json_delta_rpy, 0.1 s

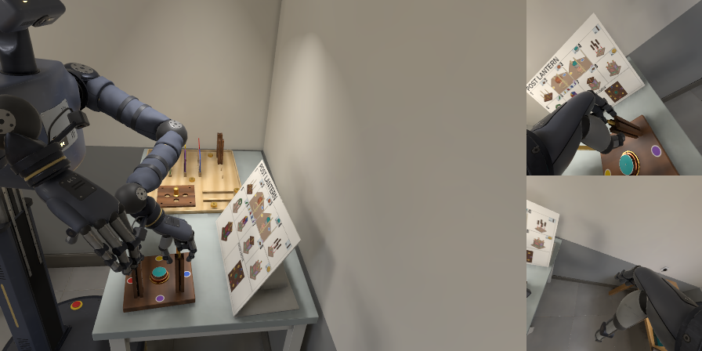R 400 -421 417, 0 0 -100, 97 -26 0, 96, tips 15 -12 123, 21 106 124, 4 106 125, -13 107 122, -28 104 102. L 457 -151 140, 1 1 -100, -96 -28 -1, 21, tips 14 -23 124, 15 -72 126, 7 -45 71, -10 -41 62, -22 -40 57. Base. Camera 615 -836 817, 5 87 -50, 99 1 11

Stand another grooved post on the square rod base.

{"left": {"ring": {"ring_x": 0.0, "ring_y": 0.1, "ring_z": 1.2}, "little": {"little_x": 0.4, "little_y": 0.5, "little_z": 1.2}}}
